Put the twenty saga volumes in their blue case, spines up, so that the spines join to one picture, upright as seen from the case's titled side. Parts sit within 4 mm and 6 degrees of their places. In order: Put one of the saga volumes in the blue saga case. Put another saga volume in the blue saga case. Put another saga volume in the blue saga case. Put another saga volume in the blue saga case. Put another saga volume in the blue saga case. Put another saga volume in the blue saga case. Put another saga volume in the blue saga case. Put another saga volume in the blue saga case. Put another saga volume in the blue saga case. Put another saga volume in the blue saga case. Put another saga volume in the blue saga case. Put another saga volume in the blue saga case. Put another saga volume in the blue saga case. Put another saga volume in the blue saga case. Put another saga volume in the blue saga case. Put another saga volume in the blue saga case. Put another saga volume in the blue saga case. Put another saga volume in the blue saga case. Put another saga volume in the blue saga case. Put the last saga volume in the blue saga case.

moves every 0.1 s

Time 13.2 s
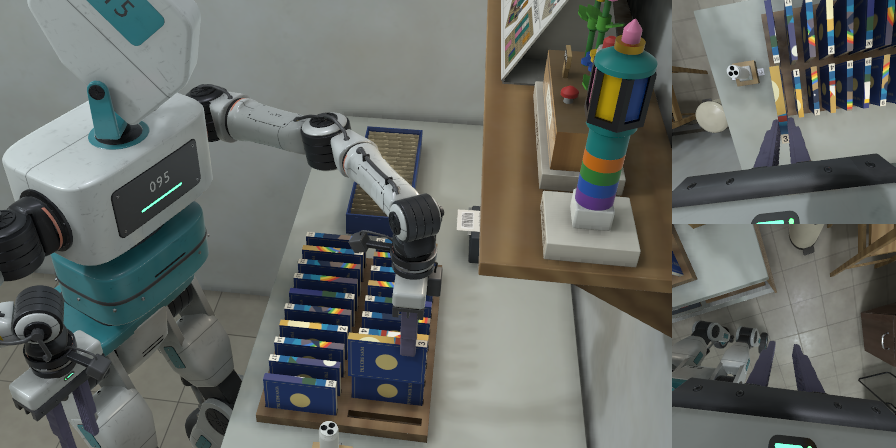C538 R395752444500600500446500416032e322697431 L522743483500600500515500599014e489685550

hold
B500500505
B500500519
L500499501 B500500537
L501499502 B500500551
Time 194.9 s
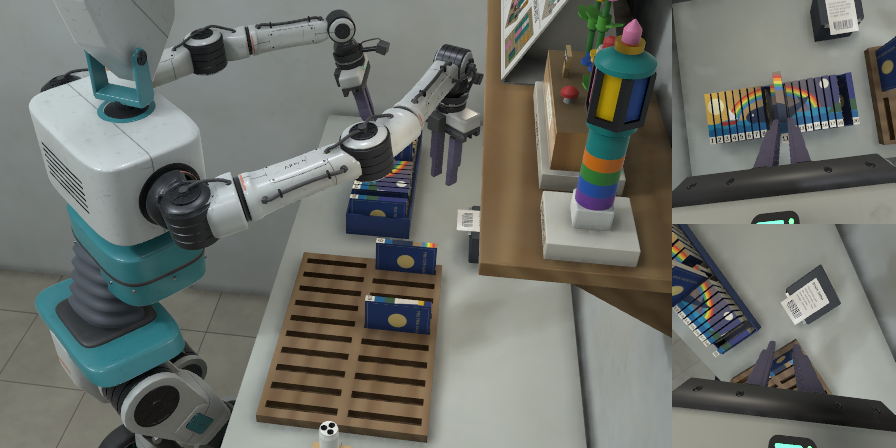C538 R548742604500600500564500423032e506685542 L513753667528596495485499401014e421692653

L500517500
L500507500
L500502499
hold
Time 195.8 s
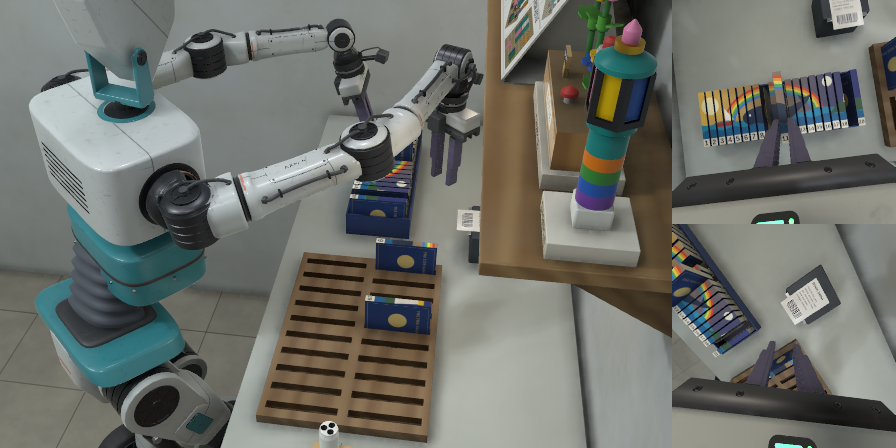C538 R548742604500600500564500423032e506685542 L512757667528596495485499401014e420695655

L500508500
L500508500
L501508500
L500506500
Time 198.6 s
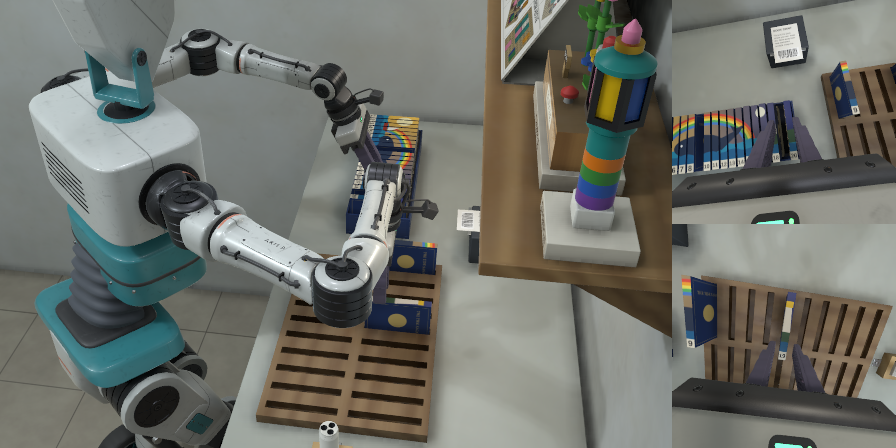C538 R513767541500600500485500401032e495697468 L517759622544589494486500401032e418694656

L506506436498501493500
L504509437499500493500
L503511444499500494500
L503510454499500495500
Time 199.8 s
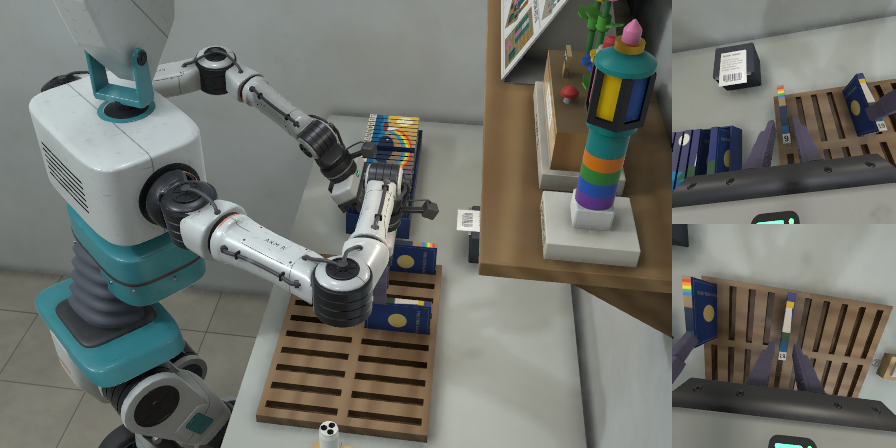C538 R513767541500600500485500401032e495697468 L521766586556582492486500401032e428698641

R500513499 L504514499
R500510500 L502512500
R500507500 L500508500
R500504500 L499505500
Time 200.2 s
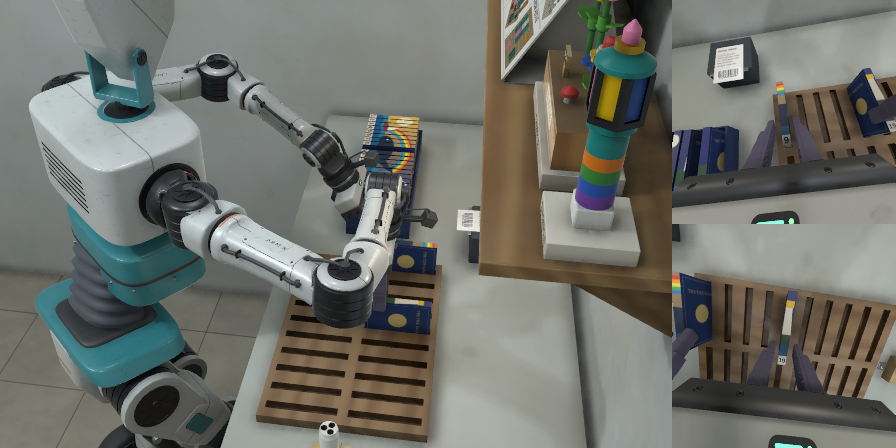C538 R513772541500600500485500401032e496698469 L522771586556583492486500401032e428701640

hold
L500500500
R500500500500500500468 L500499500500500500468
hold
hold
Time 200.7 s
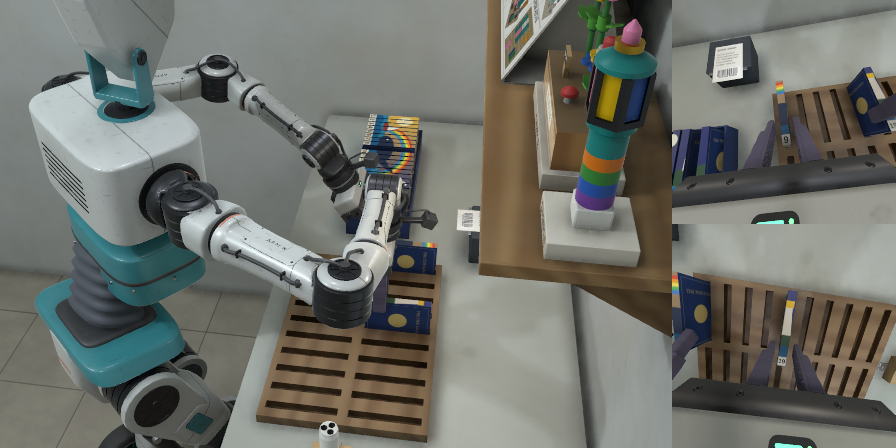C538 R513772541500600500485500401024e496698469 L522771586556583492486500401024e428701640

hold
hold
hold
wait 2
R500490500 L500491500
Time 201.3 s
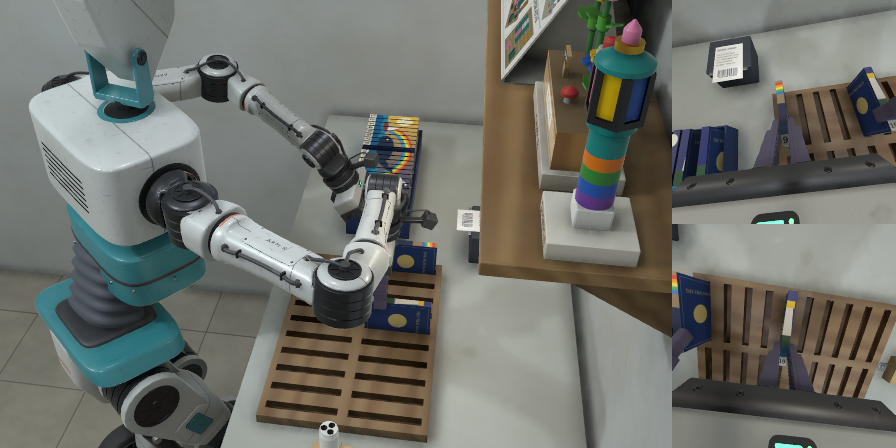C538 R513772541500600500485500401014e496698469 L522771586556583492486500401014e428701640

R500479500 L500479500
R500461500e500498499 L500461500e499478503
R500447501e501488502 L500446501500500499500e497471503
R499444507 L500443507e495471506
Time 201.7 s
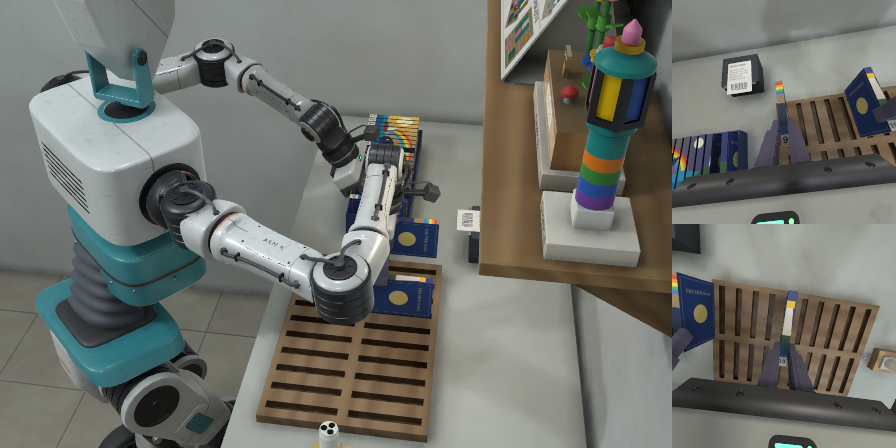C538 R513754542500600500485500401014e496695468 L522753586556582492485500401014e428693641

R499449516 L499450515e491474511
R498467529 L498467529
R497484542 L497483543
R496495553 L496494555
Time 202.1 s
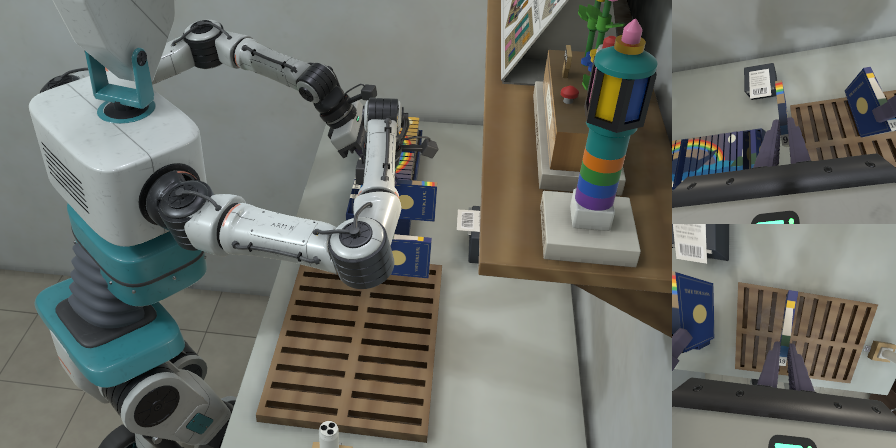C538 R512741556500600499485499401014e503689481 L520740601556582492485500401014e423686649

R496499560 L495499562
R495500563e516488558 L494500565
R495499564e511489560 L494500566
R495499564e506492560 L494500566
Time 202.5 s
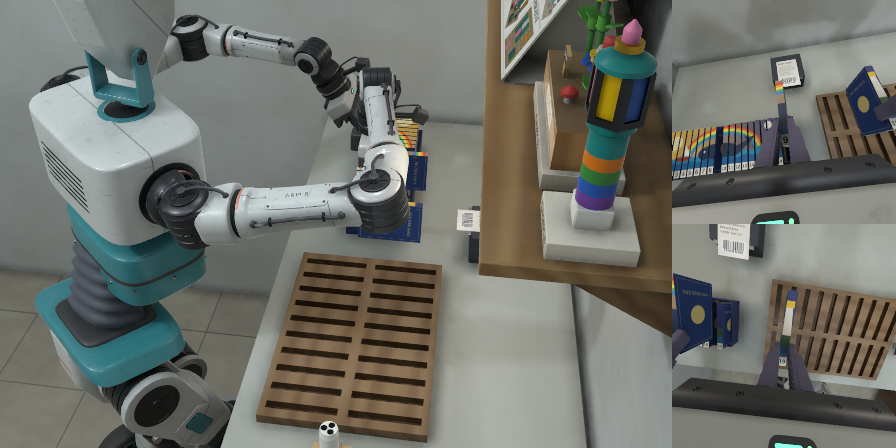C538 R510741583499600499485499401014e510684506 L518740629556582491485500401014e412689663

R496500564e500493561 L495499565
R496501564 L495499565501499500500
R496500563 L495500565e484504513
R496500561 L495499563e488504510
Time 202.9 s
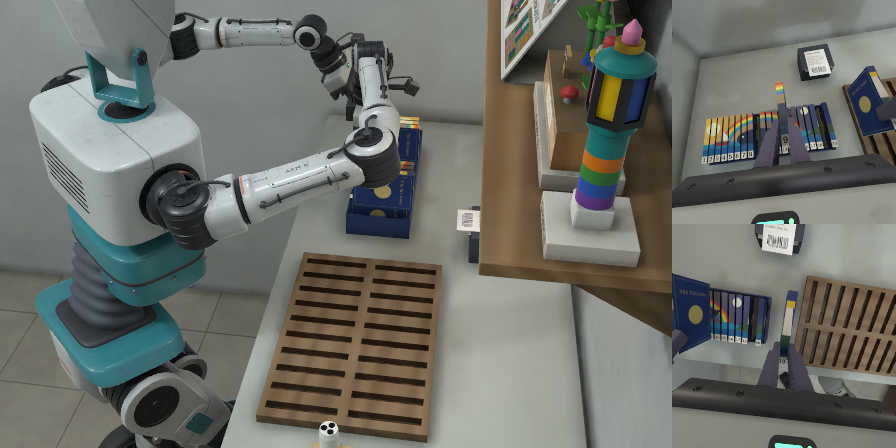C538 R507741611499600499485499401014e508682534 L515740658556583492486500401014e404692671

R497500556 L495500558e491504507
R498501545 L496502546
R499503533 L497503534
R500511518 L498510519
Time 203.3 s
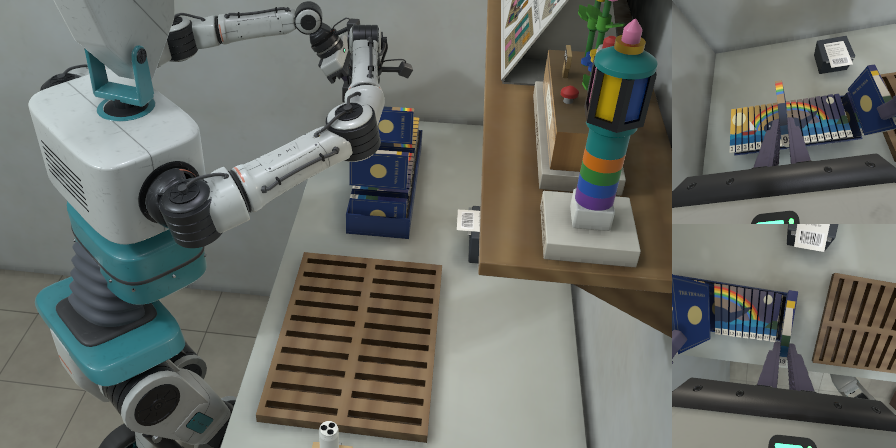C538 R506742629499600499485499401014e500682554 L514742676556582492486500401014e401694673

R501519508 L500518508
R501526502 L501526502
R501528500 L500529500
R501523499 L500523500
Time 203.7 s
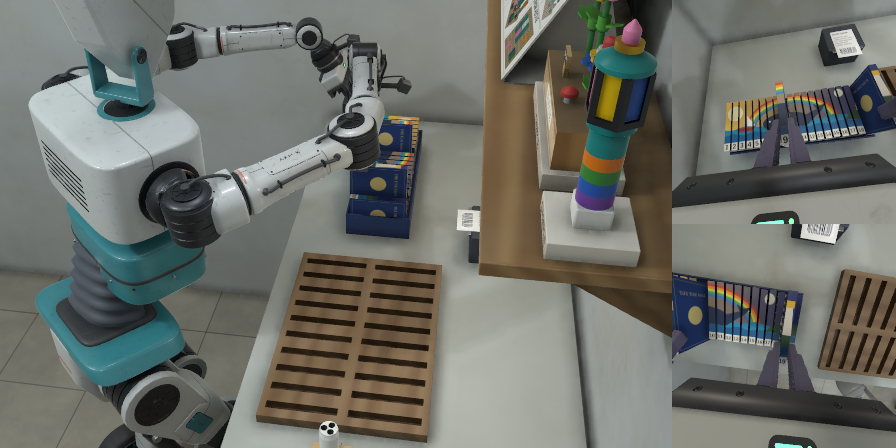C538 R506754630500600500485500401014e500687555 L514753677556583492486500401014e401699673

R500514500 L500514499
R500506500 L500506499
hold
hold
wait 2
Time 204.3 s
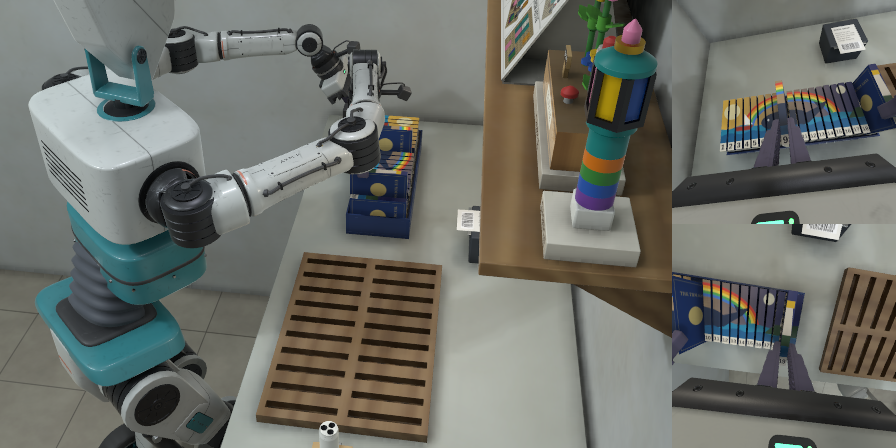C538 R506756630500600500485500401014e501689555 L514756677556583492486500401014e401701673

R500501499 L500499499500501498500
R500504499499500499500 L500499499500501497500
R500507499 L500500500500500496500
R499508500 L500501500499500496500
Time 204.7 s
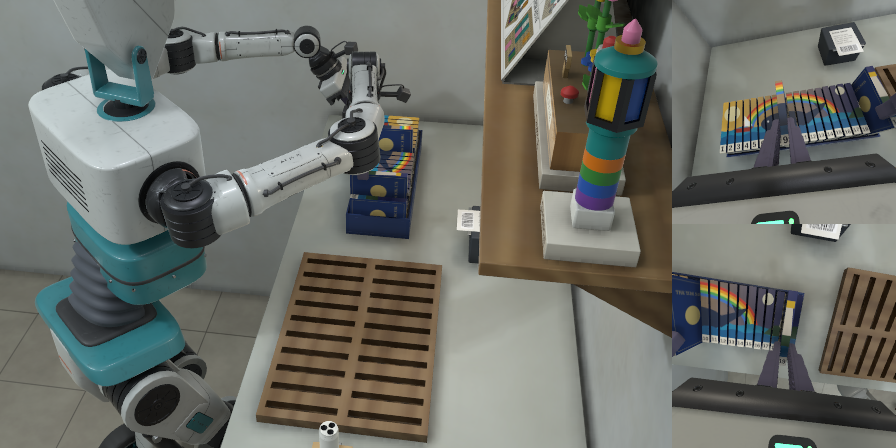C538 R506758630501600499485499401014e500690555 L514755677559580492485501401014e399702674

R500508500 L500503499
R500507500 L501504499
R500505500 L501505500500500499500
R499504500 L500506500e500501501
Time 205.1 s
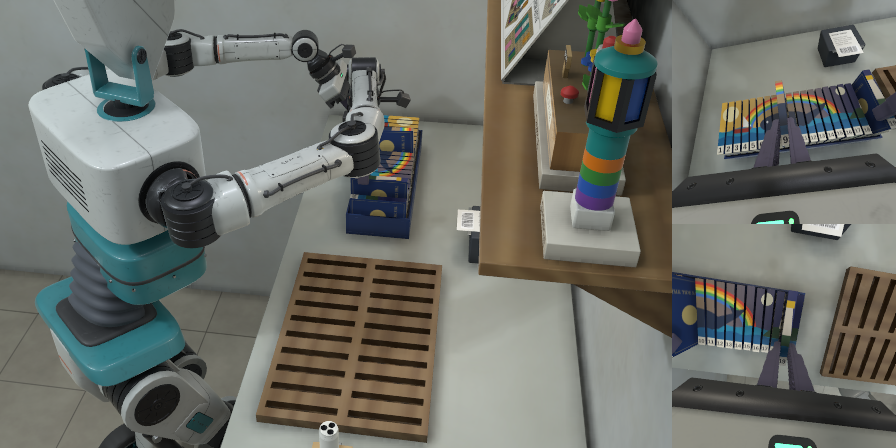C538 R507761630501600499485499401014e501692555 L514757676561579491485500401014e398704674

L499507500e500501501
L500506500e501502500
L500505500e501503500
Re499497500 L500503500e500501500
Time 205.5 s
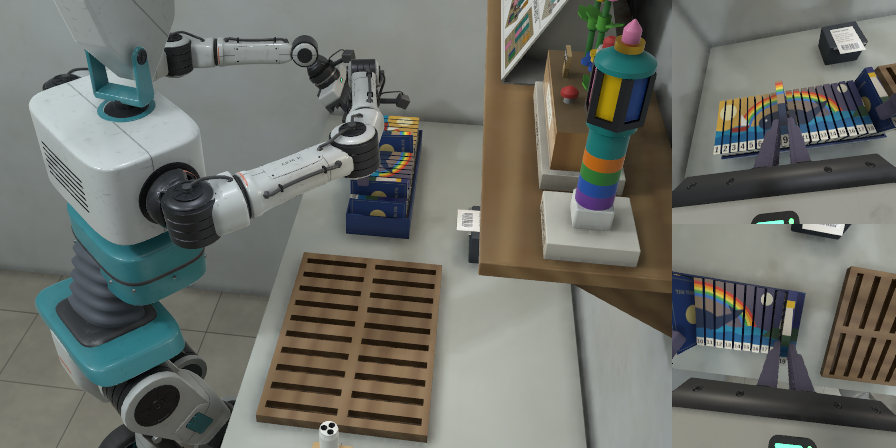C538 R507762630501600499485499401014e501692555 L514760676561579491485500401014e398705674

hold
hold
hold
R500506500 L500506500
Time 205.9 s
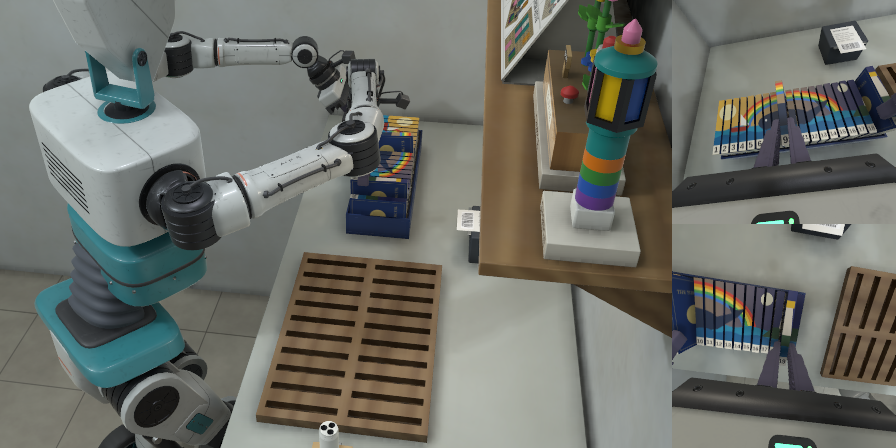C538 R507762630501600499485499401014e500691555 L514761676561579491485500401014e398705675

R500512500 L500512500
R500515500 L501514500
R500514500 L500513500
R500510500 L500509499
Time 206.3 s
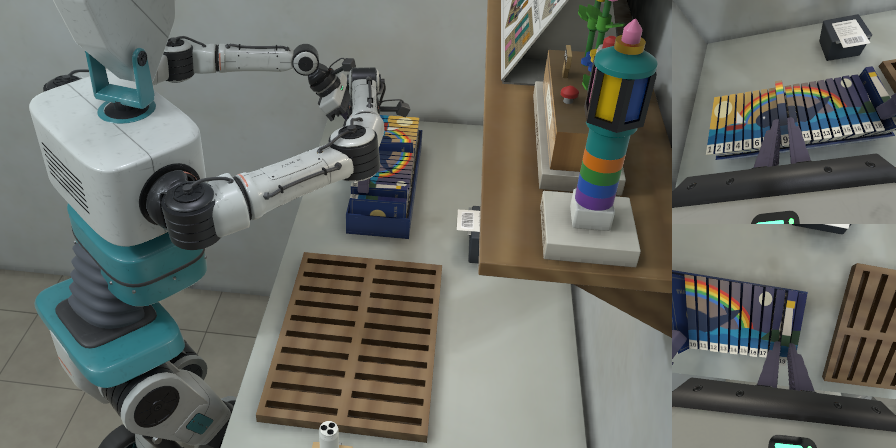C538 R507768630501600499485499401014e501695556 L514766677561579491485500401014e398708674

R500506500500500501510 L500505499500500500510
R500502500500500501509 L500502500500500501509
hold
hold
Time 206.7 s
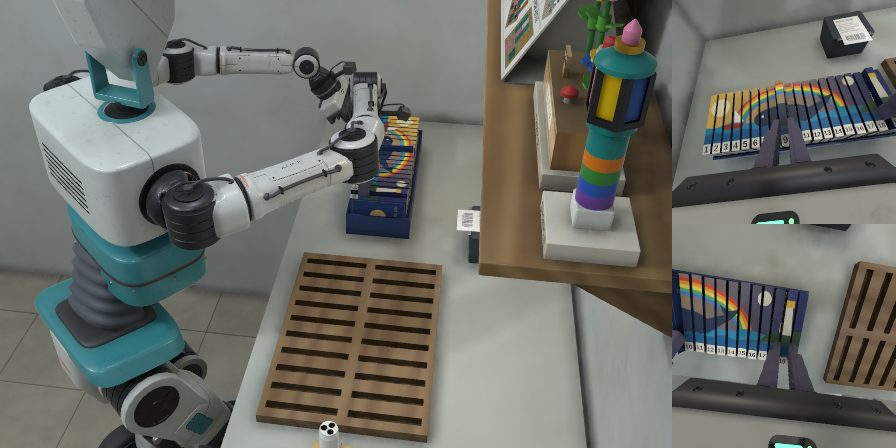C538 R507769630500600499485499401014e500696556 L515768676561579491485500401014e399709673

hold
hold
hold
hold
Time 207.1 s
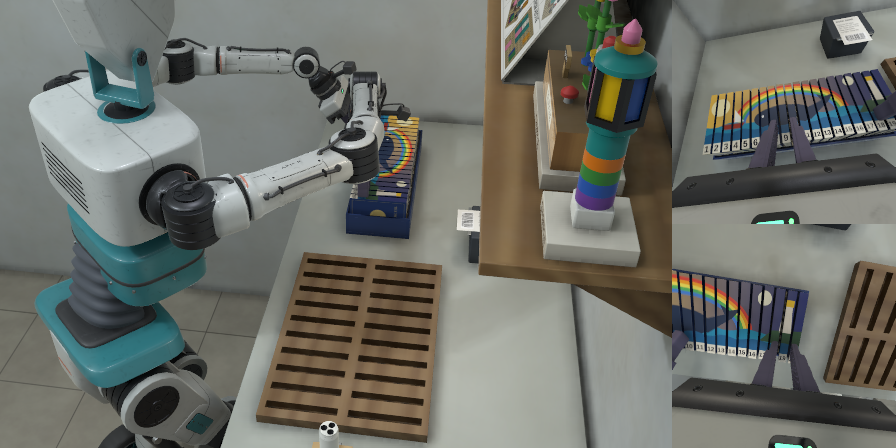C538 R507769630500600499485499401023e500696556 L514767676561579491485500401023e399709673

R500499499 L499499500
R501491498 L499491501
R503479497500500500540 L498480503500500500540
R505461494501500500540 L495461506500500501540
